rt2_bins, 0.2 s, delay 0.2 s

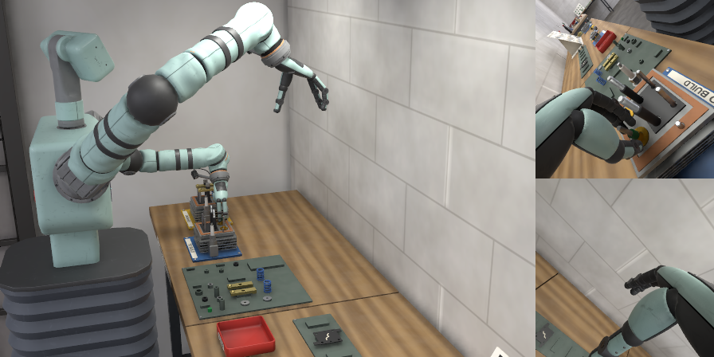R 484 -282 1465, 0 0 -100, 100 0 0, 81, tips 13 -10 103, 18 89 104, 3 90 105. L 408 392 974, 0 0 -100, -3 100 0, 18, tips 12 -24 104, 20 -55 106, 5 -54 105. Base. Camera 85 -1640 1756, 22 93 -30, 97 -24 -3

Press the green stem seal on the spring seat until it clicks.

0 128 128 128 128 128 128 0 128 128 128 128 128 128 128 128 128 128 127 130 128 128 126 234 129 123 128 128 133 128 127 132 128 128 128 128
